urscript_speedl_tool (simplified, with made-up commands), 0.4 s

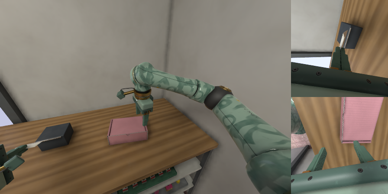R -19 290 370, -5 99 12, -42 -13 90, 71. L -440 320 226, -32 36 88, 13 93 -33, 0. Base. Camera 485, 0 44 90, 100 0 0

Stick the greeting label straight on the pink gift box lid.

right: speedl(in_tool([-0.090, 0.136, 0.050, 0.16, -0.06, 0.25]), a=5)
right: rq_move(170)
left: speedl(in_tool([0.196, -0.009, 0.035, -0.03, 0.11, 0.03]), a=5)
left: rq_move(255)
set_base([0.000, 0.000, 0.000])
